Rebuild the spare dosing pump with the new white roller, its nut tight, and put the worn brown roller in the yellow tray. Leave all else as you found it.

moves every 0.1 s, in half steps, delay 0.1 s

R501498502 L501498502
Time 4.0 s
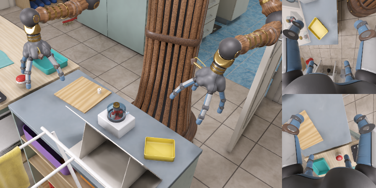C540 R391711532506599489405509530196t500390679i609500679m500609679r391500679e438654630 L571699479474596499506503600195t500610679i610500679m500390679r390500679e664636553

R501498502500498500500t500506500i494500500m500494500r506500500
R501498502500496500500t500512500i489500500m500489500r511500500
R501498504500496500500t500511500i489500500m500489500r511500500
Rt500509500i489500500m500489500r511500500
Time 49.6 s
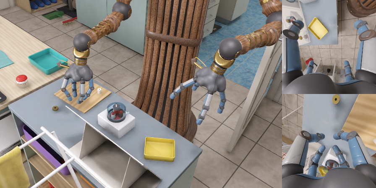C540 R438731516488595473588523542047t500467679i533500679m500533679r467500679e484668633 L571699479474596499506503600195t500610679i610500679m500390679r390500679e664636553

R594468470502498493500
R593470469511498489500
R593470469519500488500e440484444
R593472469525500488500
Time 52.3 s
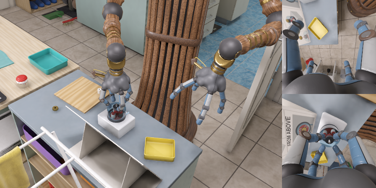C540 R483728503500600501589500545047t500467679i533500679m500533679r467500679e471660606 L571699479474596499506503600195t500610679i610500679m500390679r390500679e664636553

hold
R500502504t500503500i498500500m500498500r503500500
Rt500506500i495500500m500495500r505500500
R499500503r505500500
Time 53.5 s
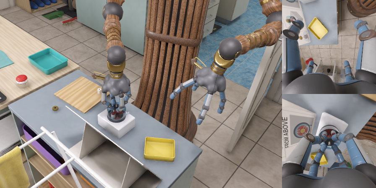C540 R483730503500600500589500545029t500478679i525500679m500526679r477500679e471660607 L571699479474596499506503600195t500610679i610500679m500390679r390500679e664636553

R499472503t500513493i483500491r518500490 Lt500488500i488500500m500512500r512500500
R499456503 Lt500490500i489500500m500511500r511500500
R499446503t500512494m501482491 Lt500492500i489500500m500511500r511500500
R497440503i483499492 Lt500495500i489500500m500511500r511500500
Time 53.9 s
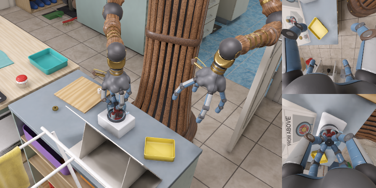C540 R483723503500600500589500545027t500478678i525501678m500525679r477500678e470660607 L571699479474596499506503600174t500597679i596500679m500404679r404500679e664636553

R493440503 Lt500495500i489500500m500511500r511500500
R478450504502502499500 Lt500494500i489500500m500511500r511500500
R462464506502504499500 Lt500493500i489500500m500511500r511500500
R442484510500506500500 Lt500492500i488500500m500512500r512500500
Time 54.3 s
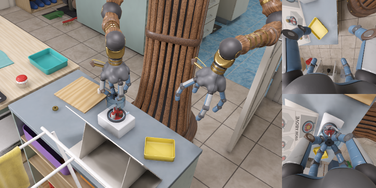C540 R480711503500600500590500544028t500478679i525500678m500525679r477500678e468659606 L571699479474596499506503600153t500590679i583500679m500417679r417500679e664636553

R423504512500508500500 Lt500491500i488500500m500512500r512500500
R411522515502508499500 Lt500491500i488500500m500512500r512500500
R407536514500508500500 Lt500491500i488500500m500512500r512500500
R409546514500508500500 Lt500491500i488500500m500512500r512500500
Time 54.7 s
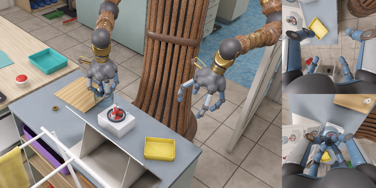C540 R462714505500600501592500539028t500478679i525500678m500525679r477500678e464659608 L571699479474596499506503600128t500579679i569500679m500431679r431500679e664636553

R413552514500508500500 Lt500491500i488500500m500512500r512500500
R417554513499510503500 Lt500489500i488500500m500512500r512500500
R419558512499510503500 Lt500488500i488500500m500512500r512500500
R423564510498508501500 Lt500488500i487500500m500513500r513500500
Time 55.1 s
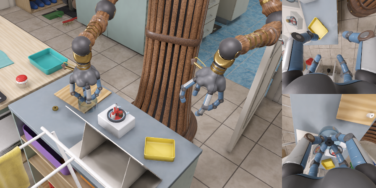C540 R443726507500600501595499532028t500478679i525500678m500525679r477500678e460658609 L571699479474596499506503600102t500567679i555500679m500445679r445500679e664636553

R427566511498506501500 Lt500488500i487500500m500513500r513500500
R438566511499506503500 Lt500487500i487500500m500513500r513500500
R452564508499506503500 Lt500487500i487500500m500513500r513500500
R472552504 Lt500487500i487500500m500513500r513500500
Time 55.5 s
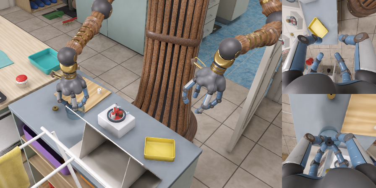C540 R428741508501600501596499527028t500478679i525500678m500525679r477500678e456655607 L571699479474596499506503600071t500551679i540500679m500460679r460500679e664636553

R491538504 Lt500487500i487500500m500513500r513500500
R501528504 Lt500487499i494500499m500506499r506500499
R501520502t500509496i487499494m501486494r513501494 Lt500487499i493500499m500507499r507500499
R501510502498504501500t500503499i495500498m500495498r504500498 Lt500488500
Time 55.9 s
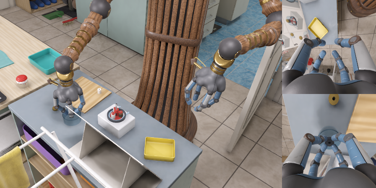C540 R426749509500600501596499527028t500478679i525500678m500525679r477500678e455655606 L571699479474596499506503600045t500537679i528500679m500472679r472500679e664636553

R501500502498506501500t500499500i501500500m500501500r499500500 Lt500494497i487500495m500513495r513500495
Ri501500500m500501500r499500500 Lt500499500i499500500m500501500r501500500
Rt500498500i502500500m500502500r498500500 Lt500498499i498500499m500502499r502500499
Rt500498499i502500499m500502499 Lt500487495i486500492m500514492r514500492
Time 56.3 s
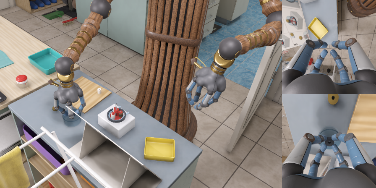C540 R426751508500600500597500524031t500476679i526500679m500527679r476501679e456655606 L571699479474596499506503600028t500527678i520500677m500480677r480500677e664636553

Rt500493499i506500499m500506499r494500499 Lt500500501i503500501m500497501r497500501
Rt500491500i508500500m500508500r492500500 Lt500501500i499500500m500501500r501500500
Ri506500500m500505500 Lt500505504i511500506m500489506r489500506
Ri502500501m500501501 L500498504t500501502i506500503m500494503r494500503
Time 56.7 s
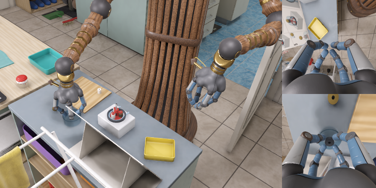C540 R426751508500600500597500524045t500469679i532500678m500533678r470501678e456655606 L571699479474596499506503600023t500524677i519500676m500481676r481500676e664636553

Rr498499500 L500496506
hold
hold
hold
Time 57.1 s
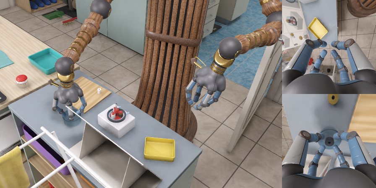C540 R426751508500600500597500524047t500467679i533500679m500533679r467500679e456655606 L571699479474596499506503600029t500524679i524500679m500476679r476500679e664636553

R499480503
R501462502t500503500i497500500m500497500r502500500e491498504
R511452502500504500500t500503499i496500499m500496499r503500499
R526448501498508501500t500506497i491500496m500491496r509500496
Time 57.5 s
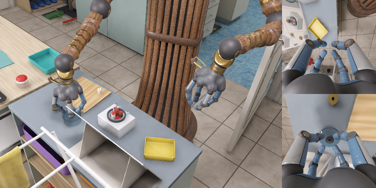C540 R427744508499600500597501523043t500469679i531500679m500531679r468500679e456656608 L571699479474596499506503600029t500524679i524500679m500476679r476500679e664636553

R550444496494516502500t500501500i499500500m500499500r501500500
R574442491490524502500t500504499i494500498m500494498r505500498
R592446488487530501500t500507497i490500496m500490496r509500496
R598452488487532501500t500499501i501500501m500501501r499500501
